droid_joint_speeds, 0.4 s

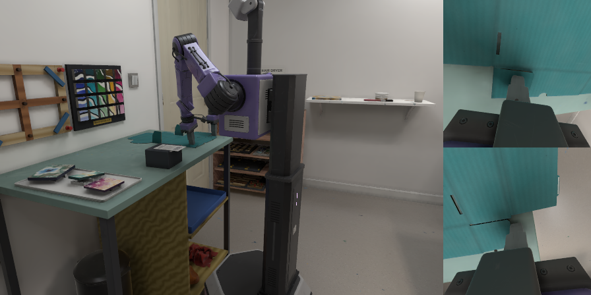R joints 114 69 50 117 -66 -85 65, 435 -308 12, 0 -1 -100, 9 -100 1, 0. L joints 137 -12 33 106 1 -26 48, 416 -49 20, 2 -26 -97, 8 -96 26, 0. Torso joints 737. Base. Camera -459 1161 383, 48 -84 -26, -87 -50 0

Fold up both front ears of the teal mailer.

[0.12, 0.00, 0.01, 0.04, 0.12, -0.12, 0.06, 1.00, 0.01, 0.00, 0.00, 0.01, 0.00, 0.01, 0.00, 1.00, 0.000, 0.000, 0.000, -0.002]
